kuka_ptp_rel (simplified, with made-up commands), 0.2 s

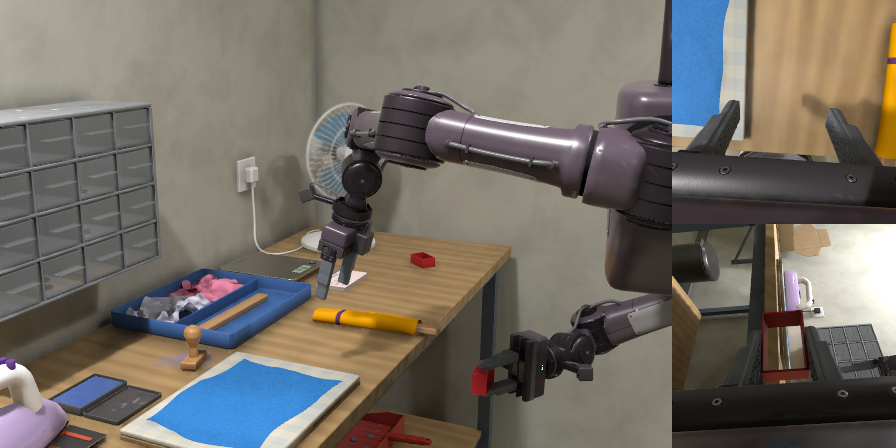R joints -37 7 2 104 -57 20 74, 315 -36 837, 56 83 1, -1 0 100, 38. L joints 99 2 -104 67 -74 0 -28, 592 -29 971, 26 -1 -97, -6 -100 0, 81. Torso joints 740. Base. Camera 75 1175 1405, 38 -89 -24, -92 -39 -1

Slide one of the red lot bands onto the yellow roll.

R: PTP_REL {A1 0.35, A2 0.13, A3 0.14, A4 -0.34, A5 -0.12, A6 0.16, A7 0.28}
R: GRIP(34.7)
L: PTP_REL {A1 -0.15, A2 -0.75, A3 -0.23, A4 -1.22, A5 0.05, A6 0.30, A7 -0.43}
SET_base({forward 6.7, left -13.3, turn_left 0.00})
